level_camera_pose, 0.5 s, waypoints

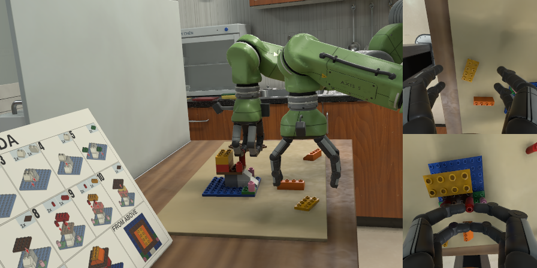R 98 283 1049, -3 100 1, 35 0 94, 10, tips 18 -13 130, 18 13 129, -18 6 127, -18 -6 127. L 198 292 877, 0 100 0, -95 0 31, 99, tips 19 58 147, 18 -58 147, -18 -57 147, -18 58 147. Base. Camera 366, -2 20 98, 100 8 0
R524571512497600501535500594010t500500500i500500500m500500500r500500500 L549573469500600500405500531099t500500500i500500500m500500500r500500500 B500500500

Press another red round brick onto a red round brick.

R525571512497600501535500594013t500499500i500501500m500501500r500499500 L549573469500600500405500531100
